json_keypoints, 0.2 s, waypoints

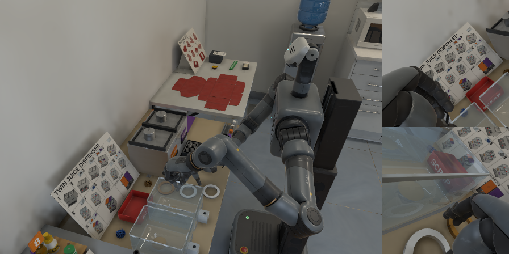R 479 161 54, 1 1 -100, 89 46 2, 96, tips 17 -11 122, 29 104 124, 6 105 125, -13 40 66. L 451 429 376, 8 -1 -100, -98 18 -9, 17, tips 17 -30 123, 25 -64 124, 6 -63 125, -13 -40 66. Base. Camera 247 1094 1115, 19 -79 -59, -97 -24 1
{"right": {"points": [477.1, 159.9, 173.5, 427.2, 134.2, 52.7, 530.2, 187.5, 54.4], "thumb": [16.6, -11.0, 122.5], "index": [28.9, 104.1, 124.2], "middle": [5.6, 105.3, 124.7], "ring": [-13.1, 40.4, 66.2]}, "left": {"points": [440.3, 430.9, 495.8, 432.4, 432.6, 374.7, 468.6, 426.0, 377.9], "thumb": [16.8, -30.0, 123.4], "index": [25.0, -63.7, 124.4], "middle": [5.6, -63.2, 124.7], "ring": [-13.1, -40.2, 66.4]}, "base": [0.0, 0.0, 0.000]}

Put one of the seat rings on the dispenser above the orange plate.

{"right": {"points": [477.2, 159.1, 163.9, 427.2, 133.7, 43.0, 530.5, 186.5, 44.8], "thumb": [16.8, -10.3, 122.6], "index": [29.2, 104.2, 124.2], "middle": [5.6, 105.5, 124.7], "ring": [-13.3, 39.9, 66.0]}, "left": {"points": [440.3, 430.9, 495.9, 432.3, 432.5, 374.7, 468.6, 425.9, 377.9], "thumb": [17.0, -29.9, 123.4], "index": [25.3, -64.2, 124.5], "middle": [5.6, -62.5, 124.7], "ring": [-13.3, -40.1, 66.5]}}
